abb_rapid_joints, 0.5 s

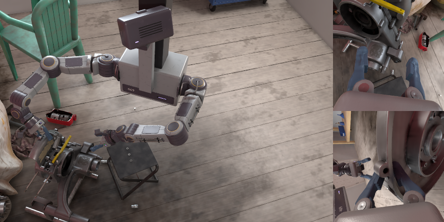R joints 97 72 71 67 60 -59 88, 406 -379 488, 23 78 -58, 27 -63 -73, 8. L joints 91 1 66 97 13 15 -82, 328 -180 449, 15 -79 -59, -98 -19 0, 72. Torso joints 15. Base. Camera 1021 312 1759, -60 -13 -79, -29 95 6
T_ROB_R: MoveAbsJ [97.2,72.2,71.0,67.4,60.4,-59.0,87.8], vmax, fine, tool0;
T_ROB_R: g_MoveTo 7.6;
T_ROB_L: MoveAbsJ [90.9,1.0,65.9,97.2,12.7,14.7,-81.9], vmax, fine, tool0;
T_ROB_L: g_MoveTo 71.8;
Set_torso [14.5];
Set_base [0.0,0.0,0.0];

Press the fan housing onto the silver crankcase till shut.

T_ROB_R: MoveAbsJ [96.7,73.0,72.1,69.1,59.8,-57.4,89.5], vmax, fine, tool0;
T_ROB_R: g_MoveTo 32.6;
T_ROB_L: MoveAbsJ [90.8,0.8,65.9,97.1,12.7,14.7,-81.9], vmax, fine, tool0;
Set_base [0.0,-0.1,0.0];
